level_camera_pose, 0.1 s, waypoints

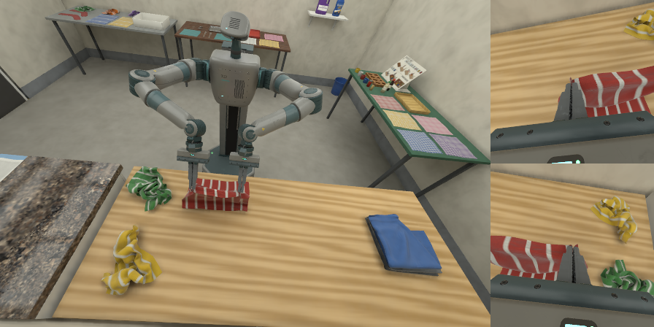R -163 718 434, -4 83 -56, -100 0 6, 3. L 56 719 432, -3 83 -55, -100 1 6, 2. Base. Camera 1752, 8 77 63, 99 -11 0
R459679358496583444400500506003 L514680358497583445400501506002 B500500500

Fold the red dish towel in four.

R457680344496585447400499507000 L514680343499585447400501505000
